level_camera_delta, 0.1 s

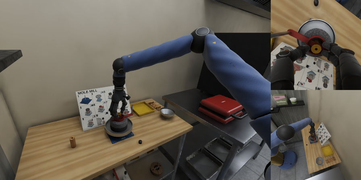R -90 495 744, 0 100 0, -56 0 -83, 40, tips 0 -32 177, 15 30 178, -15 30 178. Base. Camera 666, 2 39 92, 100 -5 0

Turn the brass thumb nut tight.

R499499501500448500501t500500500i500501500m500500500 B500500500
